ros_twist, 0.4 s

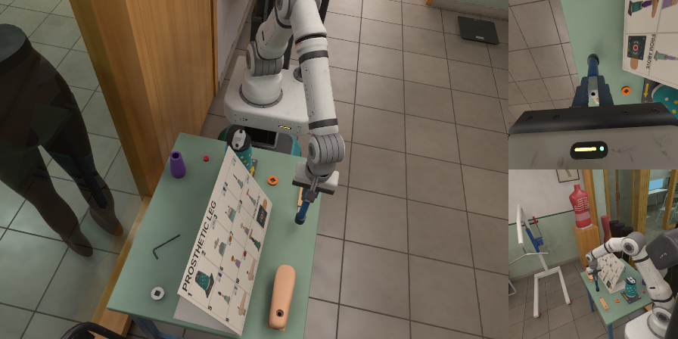R 540 214 188, 0 -1 -100, -6 -100 1, 14. Base. Camera 1109 108 1105, -56 -5 -82, -19 98 6

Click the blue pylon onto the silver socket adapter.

twist: {linear: {x: -0.072, y: -0.136, z: 0.192}, angular: {x: 0.01, y: 0.00, z: 0.03}}
gripper: {position: 0.000}
cmd_vel: {linear: {x: 0.000, y: 0.000}, angular: {z: 0.000}}
